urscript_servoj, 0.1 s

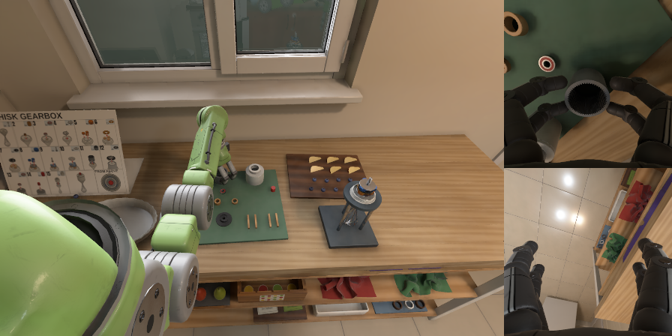R joints 30 1 96 22 107 163 27, 473 -425 185, 0 0 -100, 64 77 0, 126, tips 18 -74 147, 18 74 147, -18 74 147, -18 -74 147. L joints 25 28 41 31 43 -124 -92, 590 429 31, 0 0 -100, 35 94 0, 49, tips 19 33 130, 18 -32 131, -18 -32 131, -18 32 131. Torso joints 695. Base. Head 28 46. Camera 105 38 703, 61 33 -72, 47 -88 0
servoj([0.5281, 0.0099, 1.6692, 0.3787, 1.8703, 2.8364, 0.4663]) # right
rq_move(0) # right
set_thumb([0.018, -0.074, 0.147]) # right
set_index([0.018, 0.074, 0.147]) # right
set_middle([-0.018, 0.074, 0.147]) # right
set_ring([-0.018, -0.074, 0.147]) # right
servoj([0.4295, 0.4958, 0.7097, 0.5391, 0.7582, -2.1624, -1.6051]) # left
rq_move(157) # left
set_thumb([0.019, 0.033, 0.130]) # left
set_index([0.018, -0.032, 0.131]) # left
set_middle([-0.018, -0.032, 0.131]) # left
set_ring([-0.018, 0.032, 0.131]) # left
set_torso([0.695])
set_base([0.000, 0.000, 0.0000])
set_head([0.4888, 0.7986])

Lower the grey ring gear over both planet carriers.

rq_move(171) # left
set_thumb([0.019, 0.028, 0.130]) # left
set_index([0.018, -0.027, 0.131]) # left
set_middle([-0.018, -0.027, 0.131]) # left
set_ring([-0.018, 0.027, 0.131]) # left
set_base([0.000, 0.000, -0.0001])
